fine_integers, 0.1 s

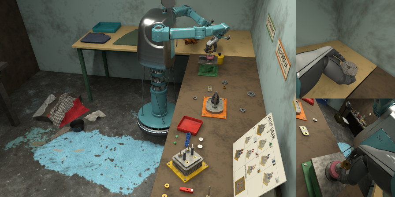R 447 -2 167, -2 0 -100, -87 -50 1, 13, tips 17 27 107, 17 65 108, 6 44 63. L 521 356 197, 67 -22 -71, -32 -95 -1, 35, tips 15 -12 124, 15 -79 125, 7 -45 63. Base. Camera 458 -1973 1086, -23 78 -58, 97 24 -5
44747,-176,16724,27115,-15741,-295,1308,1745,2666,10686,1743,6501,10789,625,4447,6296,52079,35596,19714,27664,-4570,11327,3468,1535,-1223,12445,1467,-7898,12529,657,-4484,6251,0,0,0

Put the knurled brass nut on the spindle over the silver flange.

44926,-350,16823,27410,-15279,-24,0,1743,3389,10303,1891,5497,10367,625,4450,6287,52097,35561,19801,27659,-4574,11337,1969,1683,-3208,12145,1734,-6011,12227,660,-4489,6247,3,3,0
